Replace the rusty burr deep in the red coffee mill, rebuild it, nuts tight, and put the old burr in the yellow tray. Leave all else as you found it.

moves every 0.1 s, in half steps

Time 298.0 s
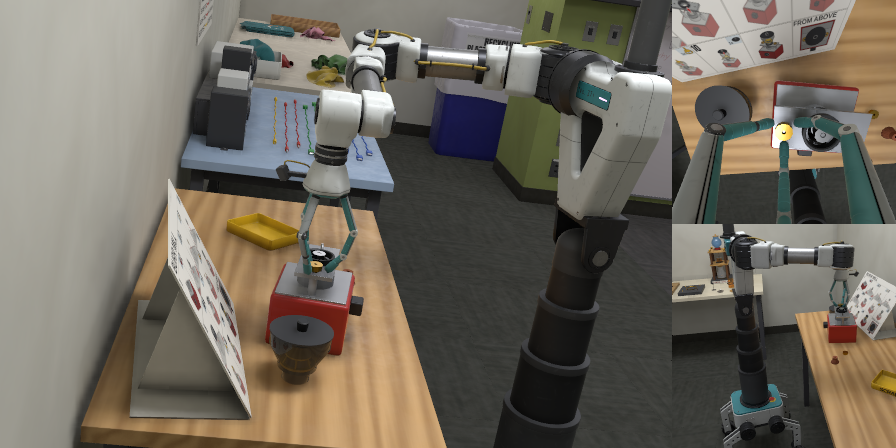C519 R513644617500600500549500587035t500476700i521512700m479512699e531557706

Rt500505500i494497499m504497500
Rt500505500i495497500
Rt500505500i496498500m504498500
Rt500501500i496498500m504498500
Rt500502499i498499499m502499499
Rt500509497i489493496m511494496
Rt500518494i480488492m520489492
R504498498500508500500t500522492i474485488m526485489
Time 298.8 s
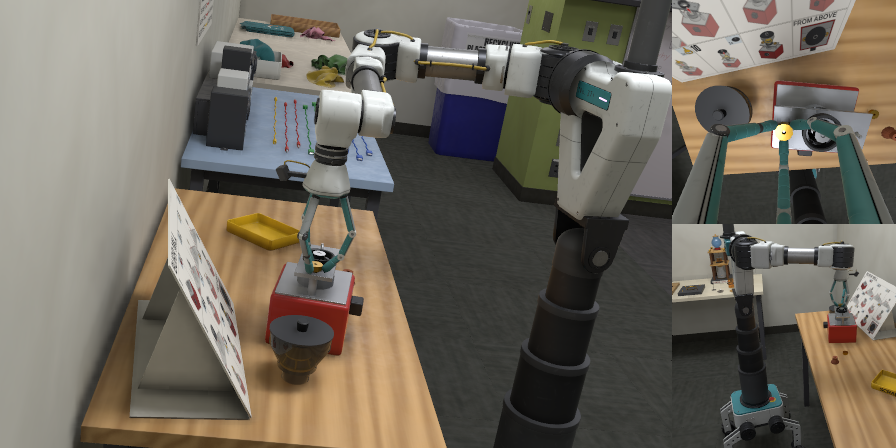C519 R513644617500600500549500587022t500483699i515508699m484509699e531557706

R504498500500546502500m525486489
R504498500500592502500t500520493
R502498500500630502500i474485488
R502496500500650500500e500508502
R502496500500656500500
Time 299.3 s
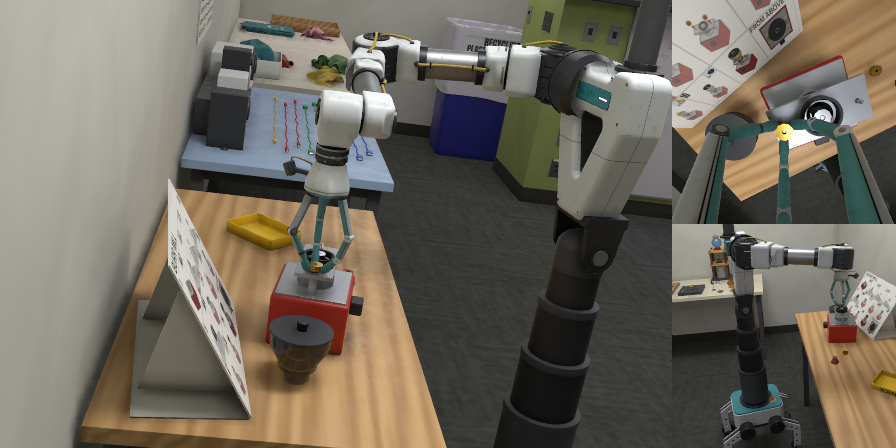C519 R513644617500600500588500547021t500484699i515508699m485508699e531558706

R502496500500658500500
R504496500500658500500
R504496500500658500500e502514504
R504496498500658500500
R504496498500658500500e502510502
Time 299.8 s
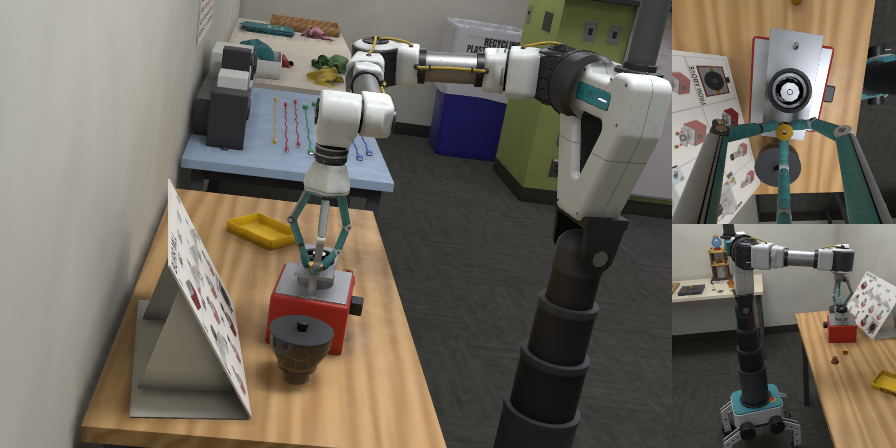C519 R513644617500600500584500445021t500484699i515508699m485508699e531561707

R504496498500658500500
R504496498500658500500
R504496498500658500500e500510498
R502496498502658500500
R502496498502658500500
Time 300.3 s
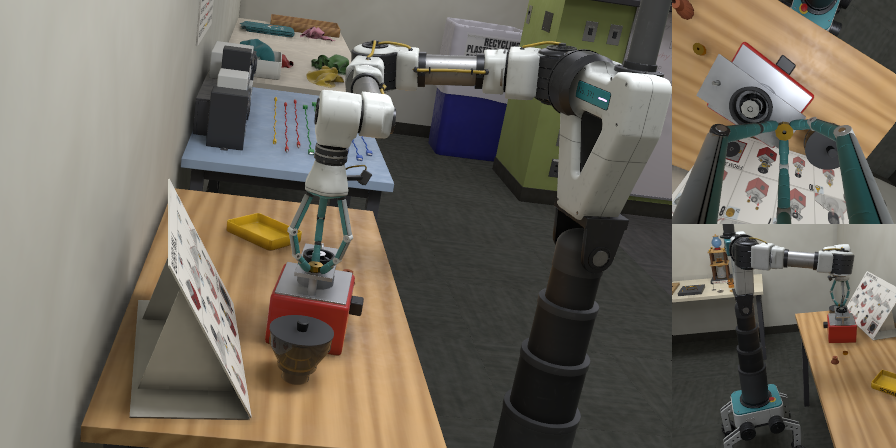C519 R513645617500600500493500400021t500484699i515508699m485508699e531563707

R502496498500658502500
R502496498500658502500e502516502
R502496498500658502500
R502496498500658500500
R502496498500658500500e502514500
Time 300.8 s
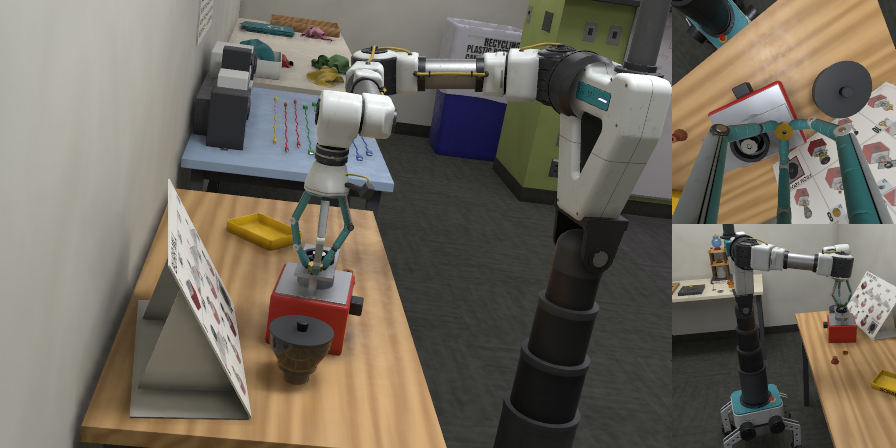C519 R513645617500600500410500457021t500484699i515508699m485509699e532566707

R502496498500658500500
R502496498500658502500
R502496498500650502500
R502496498500640502500e504518502
R502496498500622500500
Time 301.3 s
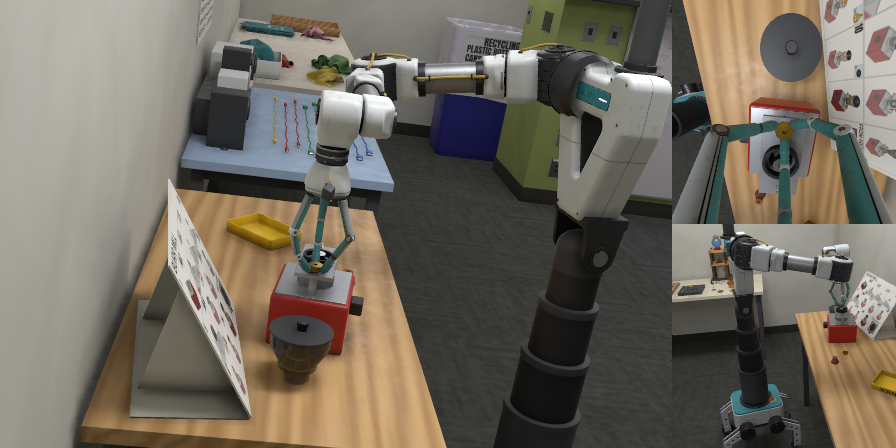C519 R514645617500600500417500555021t500483699i516507699m487510698e532570707

R500496498500604500500i472488488m521485490
R502496500500584500500t500516494i474494490m516483492
R502496500500566500500t500512496i478499493m511482494
R504496502502542500500t501513496i476501493m511479493e500500502
Rt501515495i473501491m513476492
